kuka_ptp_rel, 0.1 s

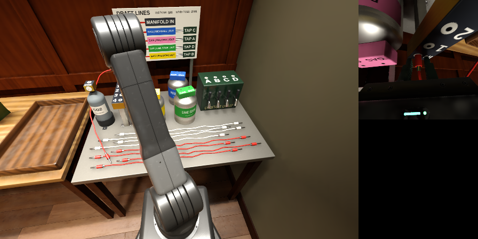R joints -26 45 65 14 27 -20, 738 289 222, 56 40 -73, -58 81 0, 26. Torso joints 403. Base. Head -2 45. Camera -87 -2 697, 71 -3 -71, -4 -100 0

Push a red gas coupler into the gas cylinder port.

PTP_REL {A1 0.06, A2 -1.34, A3 1.00, A4 -0.08, A5 0.35, A6 0.07}
